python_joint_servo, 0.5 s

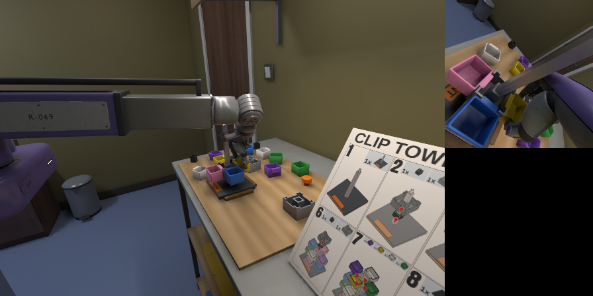R joints 11 84 178 40 -84 -110, 713 -10 91, 18 4 -98, -1 100 3, 24, tips 15 15 122, 15 76 123, 7 33 70, -8 29 65, -17 31 56. Torso joints 702. Base. Camera 423 -634 395, 32 88 -34, 92 -37 -10
arm.servo_j([0.198, 1.458, 0.178, 0.706, -1.471, -1.918])
arm.gripper.move(0.024)
arm.move_thumb(0.015, 0.015, 0.122)
arm.move_index(0.015, 0.076, 0.123)
arm.move_middle(0.007, 0.033, 0.070)
arm.move_ring(-0.008, 0.029, 0.065)
arm.move_little(-0.017, 0.031, 0.056)
torso.move(0.702)
base.move(0.000, 0.000, 0.000)

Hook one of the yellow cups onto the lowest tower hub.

arm.servo_j([0.198, 1.465, 0.177, 0.706, -1.477, -1.914])
arm.gripper.move(0.030)
arm.move_thumb(0.015, 0.010, 0.122)
arm.move_index(0.015, 0.080, 0.123)
arm.move_middle(0.007, 0.032, 0.070)
arm.move_ring(-0.008, 0.030, 0.065)
arm.move_little(-0.016, 0.031, 0.056)
